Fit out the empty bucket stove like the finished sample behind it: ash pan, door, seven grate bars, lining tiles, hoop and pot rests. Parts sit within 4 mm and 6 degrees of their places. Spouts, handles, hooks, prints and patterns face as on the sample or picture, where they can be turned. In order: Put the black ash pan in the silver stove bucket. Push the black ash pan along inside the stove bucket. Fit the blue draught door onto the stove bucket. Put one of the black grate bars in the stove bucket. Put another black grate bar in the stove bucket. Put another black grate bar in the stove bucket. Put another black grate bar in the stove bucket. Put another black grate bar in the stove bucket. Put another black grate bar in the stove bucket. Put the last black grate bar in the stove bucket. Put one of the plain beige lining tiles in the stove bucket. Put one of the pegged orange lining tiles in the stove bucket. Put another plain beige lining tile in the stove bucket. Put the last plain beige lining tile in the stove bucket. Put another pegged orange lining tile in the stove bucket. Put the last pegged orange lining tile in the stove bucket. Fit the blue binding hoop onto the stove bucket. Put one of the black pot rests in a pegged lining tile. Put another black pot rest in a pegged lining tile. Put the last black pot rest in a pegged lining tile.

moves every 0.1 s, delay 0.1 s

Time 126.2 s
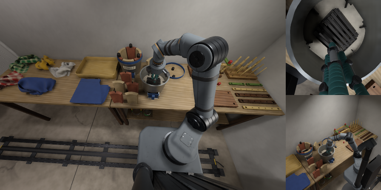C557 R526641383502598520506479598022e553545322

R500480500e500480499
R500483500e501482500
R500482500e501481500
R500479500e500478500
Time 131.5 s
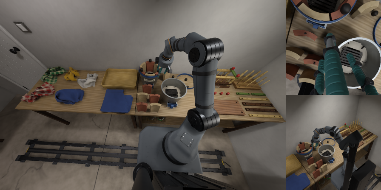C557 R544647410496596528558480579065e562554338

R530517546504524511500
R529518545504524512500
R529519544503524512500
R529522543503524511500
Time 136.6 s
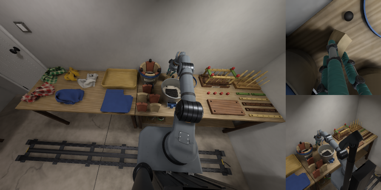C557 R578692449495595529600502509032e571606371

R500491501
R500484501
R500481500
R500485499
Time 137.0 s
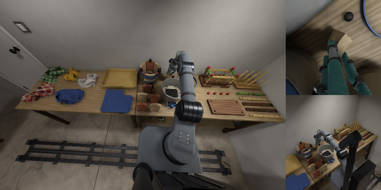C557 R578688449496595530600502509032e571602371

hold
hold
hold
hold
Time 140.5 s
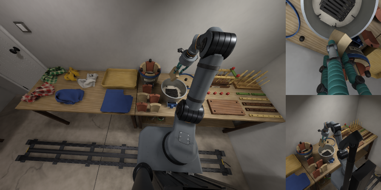C557 R577643402491598520458515410032e569546336

R499498478496526506500
R500498478496526506500
R500498479496525506500
R499499479496525506500
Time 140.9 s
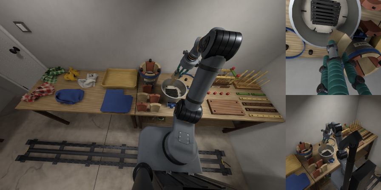C557 R577643393490598518426505433032e568543331

R499498479496526505500
R499498479496526505500e499494488
R500498479496525505500
R501499479496525505500
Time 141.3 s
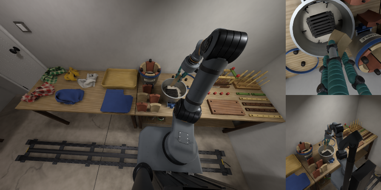C557 R576643384490598516406496467032e566541325

R500499479495525505500
R498498479495525505500
R499498479496526505500
R500498479496526504500
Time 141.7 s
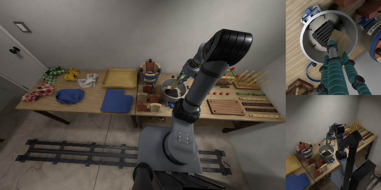C557 R576643375488598514401487506032e564539320

R500499479496526504500
R499501480495525504500
R499508481495524504500
R500518482496521504500
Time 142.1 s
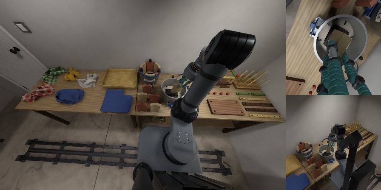C557 R576645367488599512411484544032e562538316

R500533488498513502500
R500541495499505501500
R500534499499501500500
R501521500
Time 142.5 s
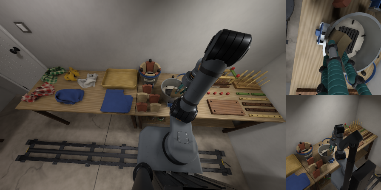C557 R575661363487598511418483555032e567541324

R500508499
hold
R500498500
hold
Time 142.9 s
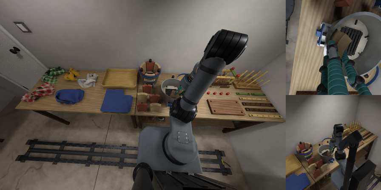C557 R576663364487599511418483554032e568542327

hold
hold
R498503498
R497508497501500500500
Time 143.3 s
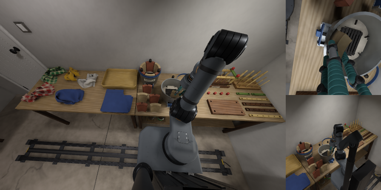C557 R575664364487599511418483554032e568542327

R498513499
R500516501
R501516501
R501514502
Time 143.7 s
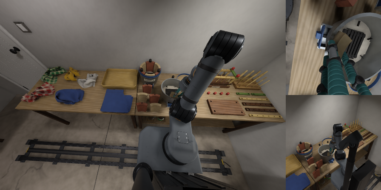C557 R575670363487598512418483554032e570545331

R500510501
R500506500
R500501500
R500499500
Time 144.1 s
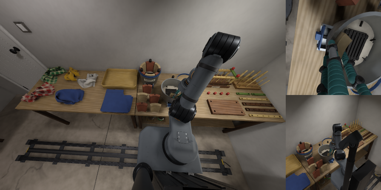C557 R575675364487598512418483554032e572548336

hold
hold
R499500500500500500511
hold
R500500500
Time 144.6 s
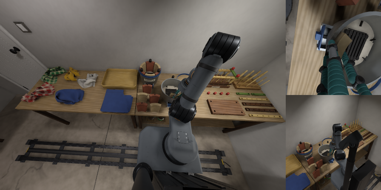C557 R575675364487598512418483554037e572548336

hold
R501496499
R502489498
R500479498500497500500
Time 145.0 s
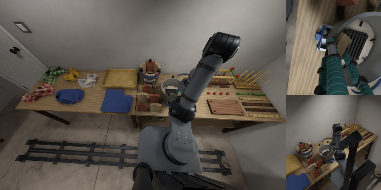C557 R575673364487598512418483554043e572546334

R497469498501492499500
R493469498502484498500
R487478498502475496500
R484486498502469496506
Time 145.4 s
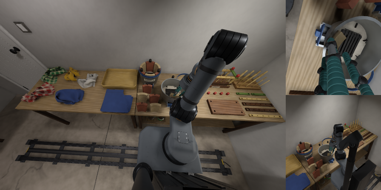C557 R573662363488598512409484539043e565540324

R482492499502467496500
R483495499502467496500
R483497498502467496500e495498496
R483499498502467497500e496499496
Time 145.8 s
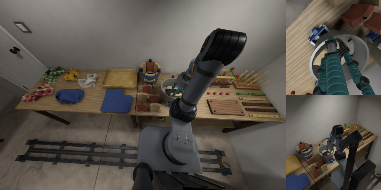C557 R566658363489599509401490490049e560539321

R484500499502467497500e495500498
R483500499502467497500e494499500
R482501499502467497500
R482502498502467497500
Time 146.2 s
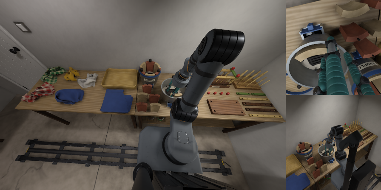C557 R559658362490599507418496443049e557539321

R483503498502467498500
R483503499502467498500
R484503499501467498500
R483503498501467498500
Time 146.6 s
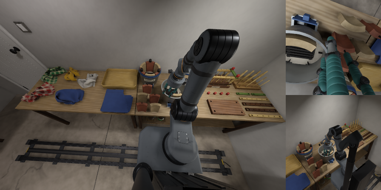C557 R552659361491599505450500413049e555539322

R483503499501467498500
R483504498502467498500
R483504498502467499500
R482504498501467499500
